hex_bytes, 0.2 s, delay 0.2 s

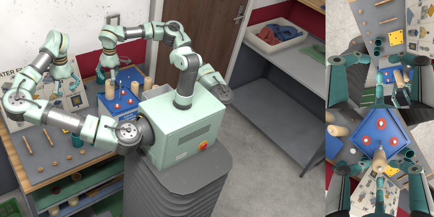R -151 973 1214, 0 100 0, -61 0 -79, 51, tips 0 -34 147, 29 17 146, -29 17 147. L -320 907 1024, 0 100 0, -76 0 65, 43, tips 0 30 132, 26 -15 132, -26 -15 132. Base. Camera 2065, 7 68 73, 99 -11 0

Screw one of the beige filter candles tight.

8028008247FD7FF5D0A43800800800800800800800800800800800800800800800B1B800800800800800800800800800800800800
